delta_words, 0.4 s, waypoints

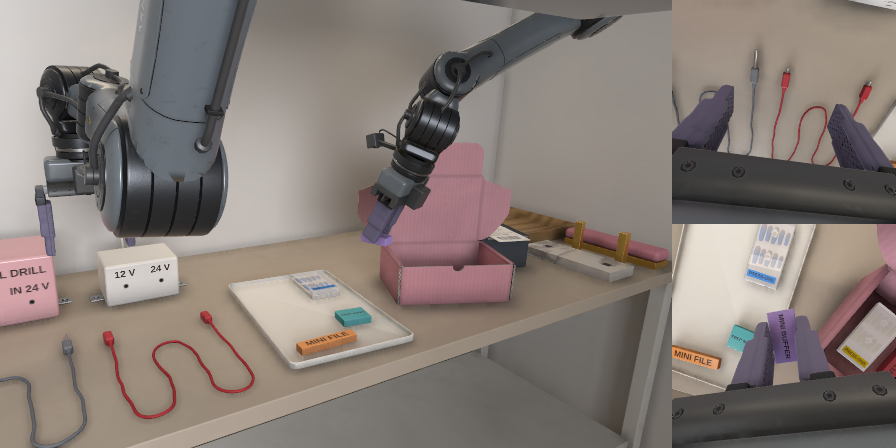R 79 241 852, -35 90 24, 57 0 82, 25. L -350 225 705, 0 100 1, 86 0 51, 94. Base. Camera 380, 1 26 97, 100 -3 0

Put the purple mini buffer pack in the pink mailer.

R right 71 down 3 away 62 cw 35 close 2 L right 0 B500500500
